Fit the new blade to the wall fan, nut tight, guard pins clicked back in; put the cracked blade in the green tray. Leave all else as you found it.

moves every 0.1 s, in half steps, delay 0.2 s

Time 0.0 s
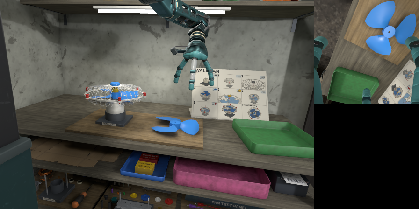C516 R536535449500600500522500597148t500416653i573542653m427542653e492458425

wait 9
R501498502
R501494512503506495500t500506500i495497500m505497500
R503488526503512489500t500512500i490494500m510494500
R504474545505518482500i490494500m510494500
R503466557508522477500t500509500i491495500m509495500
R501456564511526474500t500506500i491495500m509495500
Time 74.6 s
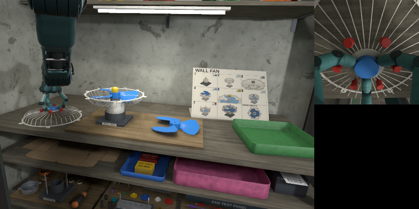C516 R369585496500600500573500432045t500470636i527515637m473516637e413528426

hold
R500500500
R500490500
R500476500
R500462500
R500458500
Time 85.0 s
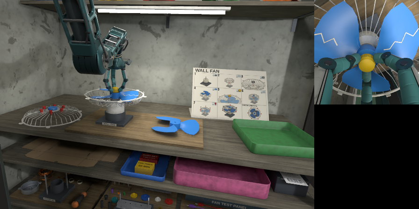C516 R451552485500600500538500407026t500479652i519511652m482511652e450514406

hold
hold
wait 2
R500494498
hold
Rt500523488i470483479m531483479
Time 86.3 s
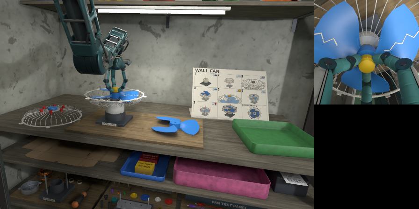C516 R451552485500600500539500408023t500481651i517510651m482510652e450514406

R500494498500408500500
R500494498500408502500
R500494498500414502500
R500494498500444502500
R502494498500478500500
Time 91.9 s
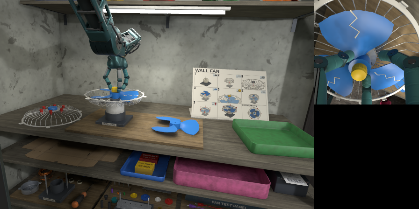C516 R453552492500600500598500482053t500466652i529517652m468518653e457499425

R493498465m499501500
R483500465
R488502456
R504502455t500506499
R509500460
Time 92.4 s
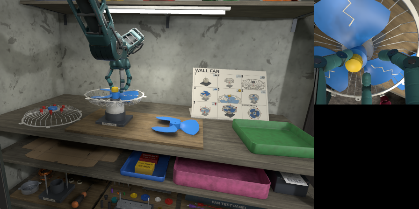C516 R456551486500600501598500482054t500461653i529517652m471517652e458504418

R488500468t500507499
R461500477t500507499
R459502500t500501500
R474500523t500498500
R478500533
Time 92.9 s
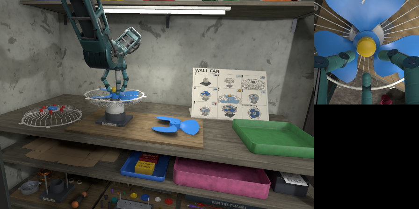C516 R453552476500600501598500482050t500468652i529517652m471517652e455510411

R467500531
R461500520
R462500513i495497498
R479498526i494496498
R502498544i495497499
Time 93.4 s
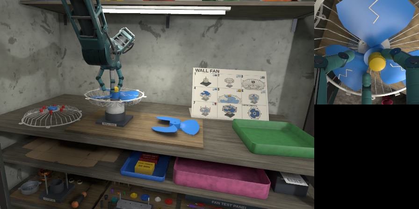C516 R446552483500600500598500482055t500466652i534520653m471517652e453507415

R521498535i499500500
R530502511
R526502499
R516500501
hold
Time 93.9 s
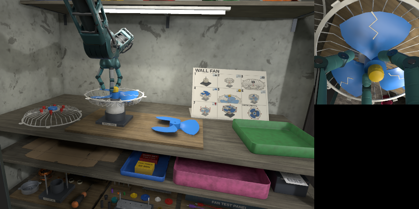C516 R445552489500600499598500482052t500466652i528516652m469518652e453503421

hold
Rm503498500
R511500506m504498500
R525500512m505497500
R534500520
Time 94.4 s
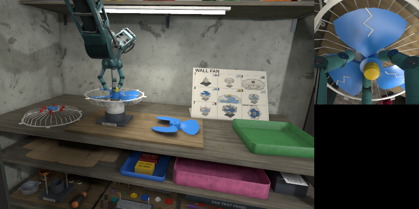C516 R447552488500600500598500482054t500466652i529517652m468519653e454503421

R532500529m507496499
R532500518m508495498
R539500491m508495498
R531500468m503498499
R505498464m498501500
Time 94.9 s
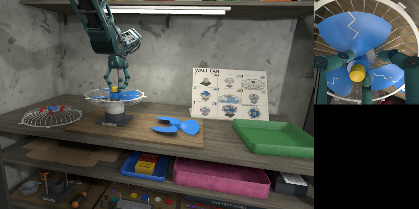C516 R454552492500600500598500482052t500466652i529517652m470517653e457499425

R487498466
R484502460t500501500m497502501
R495502454
R508500456t500506499
R501500461t500507499
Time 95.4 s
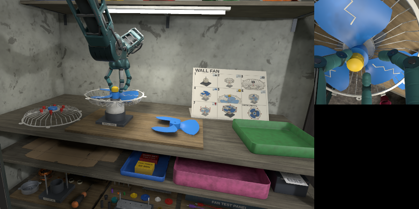C516 R456552485500600501598500482054t500461653i529517652m471517652e458505418

R474500470t500508499
R457500490t500503500
R466500515t500499500
R475500529
R473500532t500498500i500500501
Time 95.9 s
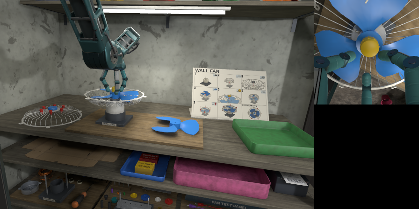C516 R452551477500600501598500482050t500468652i529517652m470517653e455510411

R464500525
R459500512
R469500518i494496499
R489500541i493496498
R512498544i497498499
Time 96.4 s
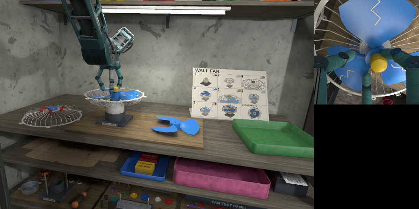C516 R445551483500600500598500482056t500466652i534520654m470517653e452507415

R528498521i500500499
R538500505i501501500
R544498508
R542498519m504498499
R533500526m506496498
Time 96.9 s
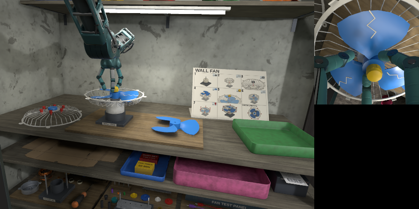C516 R446552489500600499598500482054t500466652i529517652m467519653e454503421

R532500516m507496498
R539500489m507496498
R531500468m502499499
R503498465m499501500
R487498466m498501501
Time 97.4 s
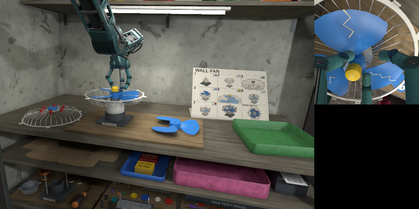C516 R457552491500600500598500482051t500466652i529517652m472516652e459500424

R484502458
R495502454t500504499
R508500456t500506499
R501500463t500507499
R474500470t500508498
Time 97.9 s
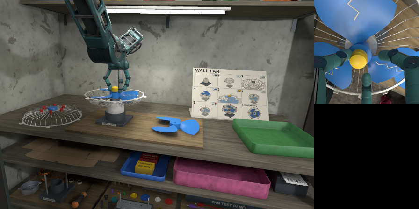C516 R455551483500600501598500482055t500461653i529517652m470517653e457506416

R457500490t500503499
R466500513t500499500
R475500529
R473500532
R464500525t500499500
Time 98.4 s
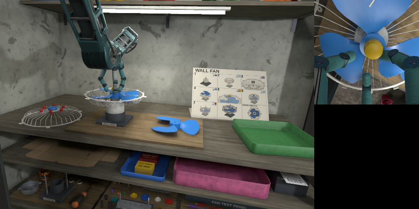C516 R450551477500600500598500482051t500468652i530517652m470517653e454510412

R460500514i495497499
R469500518
R489500539i493496499
R505498546i497499500
R507498527i500500501
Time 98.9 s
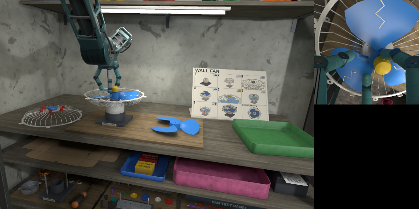C516 R443551484500600500598500482053t500466652i531518652m470517653e452507416

R505500507i501501500
hold
hold
R516500497
R531500494
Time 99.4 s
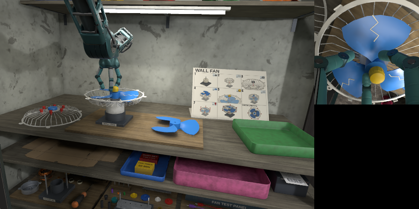C516 R443551490500600500598500482051t500466652i529517652m470517653e452502422

R541500502
R545500514
R539500525
R530500527m506497498
R531500504m506497498
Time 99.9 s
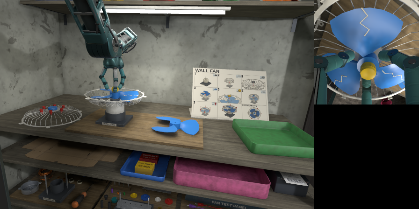C516 R450551489500600500598500482055t500466652i529517652m466520654e455502422

R538500473m503498499
R519498462m500500501
R494498467
R483500465
R488502456
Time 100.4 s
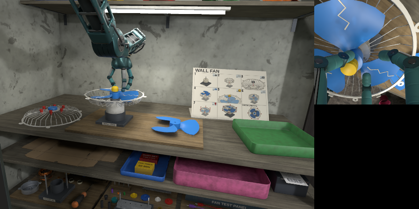C516 R458551488500600501598500482051t500466652i529517652m471516652e459502421

R501502453t500505499
R508500458t500506499
R489500465t500507499
R463500478t500506499
R460500502t500501500
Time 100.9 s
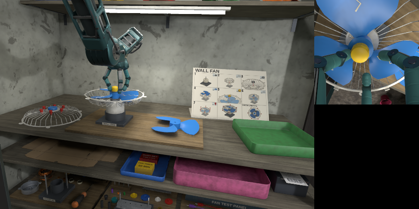C516 R456551479500600501598500482054t500463653i529517652m471517653e457508413

R472500524t500498500
R475500531
R469500528
R463502519
R462500513i494497499
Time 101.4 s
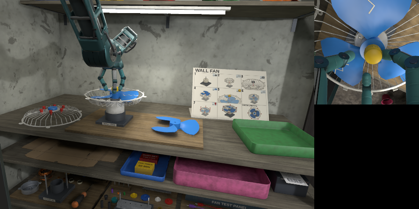C516 R449551480500600500598500482054t500466652i533519653m471517653e454508414

R477498529i493496499
R500498545
R521498535i499500500
R533500512i501501500
R542500504
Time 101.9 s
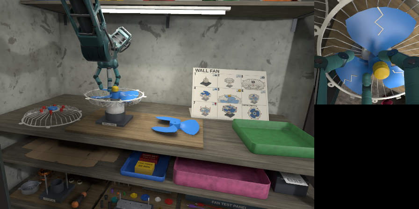C516 R443551488500600500598500482051t500466652i528516652m471517653e452504420

R547500512m502499499
R539500523
R531502527m506497498
R534500506m506496498
R538500474
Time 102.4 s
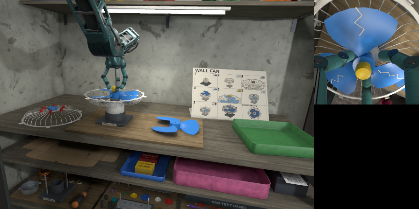C516 R452551490500600500598500482055t500466652i529517652m466520653e456500423

R517498462m500500501
R493498465m499501501
R483500465
R490502457
R502500457t500505499
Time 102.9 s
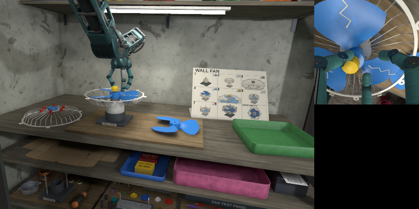C516 R458551488500600501598500482052t500464653i529517652m471517652e458503420

R513500461t500507499
R511500471t500507499
R500500488
R476502523t500500501
R459502553t500498500
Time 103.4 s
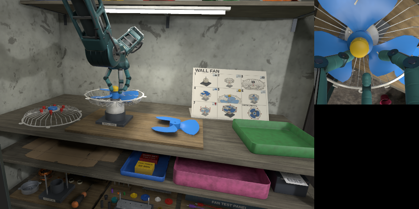C516 R457551478500600501598500482051t500467652i529517652m471517653e457509413

R468500545
R487498519
hold
hold
R502500498
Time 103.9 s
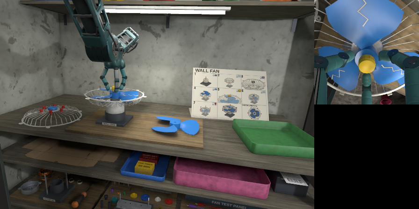C516 R451551485500600500598500482051t500466652i529517652m471517653e455505418

hold
hold
hold
R500500500
R500500500
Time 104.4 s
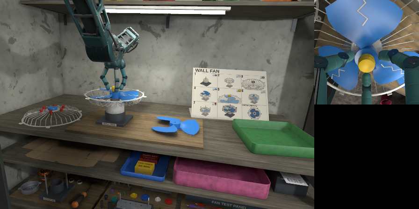C516 R451551485500600500598500482051t500466652i529517652m471517653e455505418

hold
hold
R500500500500526500500t500504500i496498500m505497500
R500500500500554500500
R500500500500566500500t500504500
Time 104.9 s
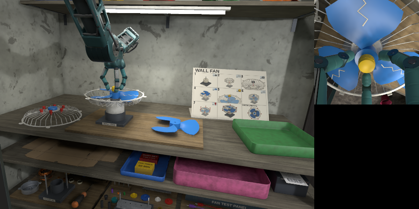C516 R451551485500600500598500482051t500466652i529517652m471517653e455505418

R500498500500562500500t500504500i497498500
R500500498500540500500t500505499i494496498m507496498
R500500500t500501500i499499500m501499500
R500500502502502500500t500504499i494497498m507496498
Rt500499501i501501501m498501501
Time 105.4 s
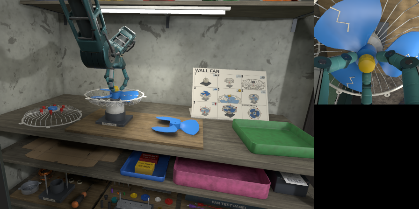C516 R451551485500600500579500439039t500472652i524514652m476514652e453510412

hold
Rm497502501
hold
R502500498
hold
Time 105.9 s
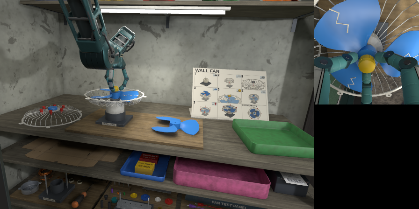C516 R451551485500600501579501438037t500473652i523513652m477513653e453510411

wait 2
Rt500505500i496498500m505497500
hold
Rt500505500
Rt500505500i496498500m505497500
Rt500501500i496498501m501500500
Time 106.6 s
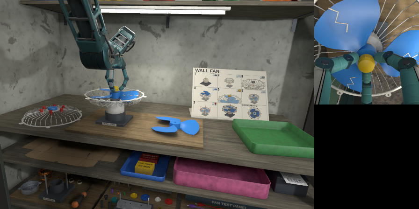C516 R451551485500600501579501438032t500476653i521512652m479512653e453510411

Ri496498500
Rt500509496i491495495m512493494
Rt500517492i483490489m521488488
Rt500517492i483490489m522487488
Rm520488489
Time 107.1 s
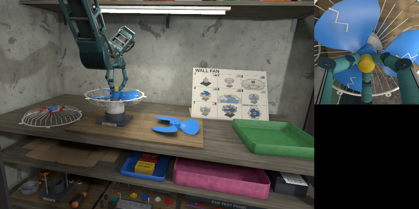C516 R451551485500600500579501438026t500478653i518510652m481511653e453510411

hold
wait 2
R502498500500456500500
R502496500500412500500
R502494502500390500500t500516493i481489489m520488488
R498494500498394500500t500519491i480488488m522487487
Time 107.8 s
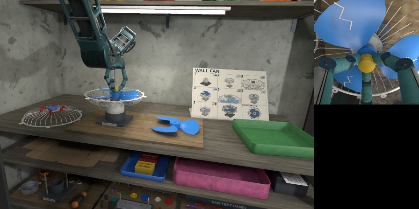C516 R451551485500600500589500455025t500479652i518510652m482510652e454509412

R498494498498432500500t500522489i478487486m525485484
R501494496500472500500i478487486m528483483
Rt500518491i481489488m526484484
Rt500514494i485491492m520487489
R502498498498502500500t500517492i481489489m525485485
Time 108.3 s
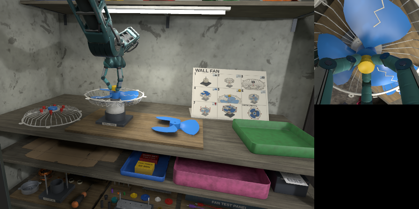C516 R451550485500600501599500514024t500480652i516509651m481511653e456501423

R502490498498504500500t500519490i479488487m527483482
R503480495500510500500t500520489i478487486m528483481
R510476488500520500500t500518491i481489489m525484484
R518482478500528500500t500514494i485492492m520487489
R534492463500534500500i485492492m520487489
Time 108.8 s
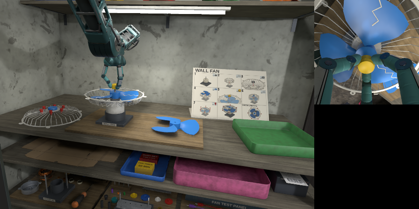C516 R451547485500600500600500509024t500480652i516509651m481511653e456501423

R549500448500538500500i485492492m521486488
R556504441500540500500t500515493i483492491m523485487
R556504439498540500500i483492492m523485487
R556502439498538500500t500514493i485493492m521486487
R556502439500538500500i485493492m521486487
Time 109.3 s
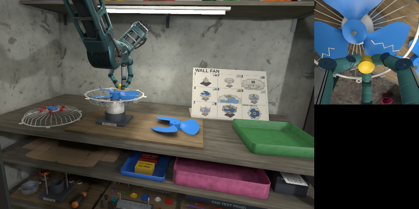C516 R462546473500600501597501477024t500480652i516509651m481511653e459509411

R556504439500538500500i484493492m521486488
R556504439498538498500i484493492m521486488
R556504441498538498500t499515493i483492491m522485486
R556504441500538500500t499514494i484493492m521486488
R552512443500536500500t499514494i484493492m521486488
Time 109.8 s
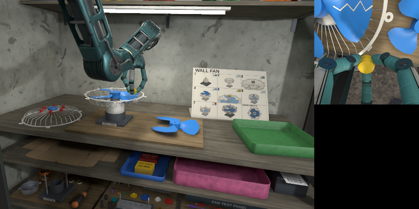C516 R477547456499600500583501445024t500480652i516509651m481511653e462516396

R546528451498532498500t499515493i483492491m522485486
R527562470498520498500t499514493i484493492m521486487
R512594488i484493492m521486487
R502610498t499515493i483493491m522485486
R500610500t499517492i480491489m525483484
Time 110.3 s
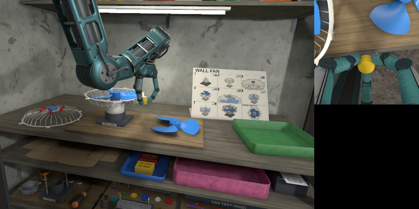C516 R488556445499600500566501425024t500480652i516509651m481511653e460520385

R500604500t499519491i478490488m527482482
R500592500t499520490i477489487m528481481
R498568500t499520490i477490487m528481481
R498544500t499520490i477490487m527482482
R500526500t499520490i477490487m527482482
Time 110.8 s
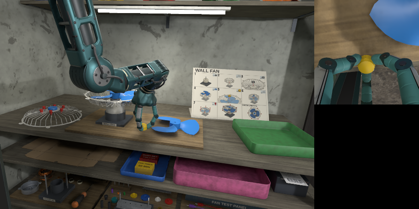C516 R488583445499600499566500425024t500480652i516509651m481511653e458521381

R500516500t499514493i484494492m521485487
R500508502t499513494i485495493m520486488
Rt499513494i484495493m522485487
R500500500t499515494i483494492m523484486
Rt499514494i484495493m522485487
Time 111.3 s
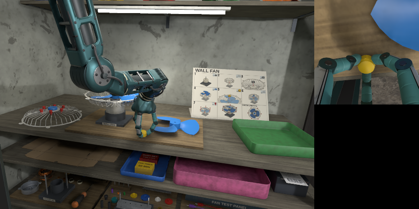C516 R488588445500600500566500425024t500480652i516509651m481511653e458521382

Rt499510496i488496495m517488491
Rt500504498i496499498m506496497
Rt500499500i501500500m499500500
Rm499501500
Rt500498500i501501500m499501500
Ri502501500m498501500
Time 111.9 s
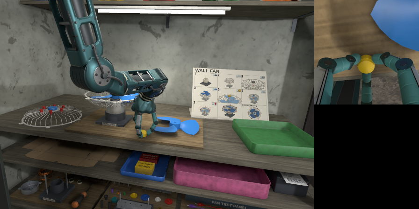C516 R488588445500600500566500425027t500479652i518510652m480512653e458521381

Rt500494500i505503500m495503500
Rt500490500i509505501m491505500
Rt500492500m491505500
Rm492504500
Rm495503499
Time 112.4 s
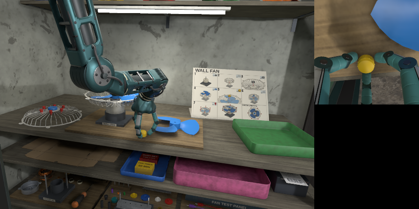C516 R488588445500600500566500425042t500470653i524514652m474515653e458521381

hold
Ri502501500m501499500
Rm503498501
hold
hold
Rm502499500
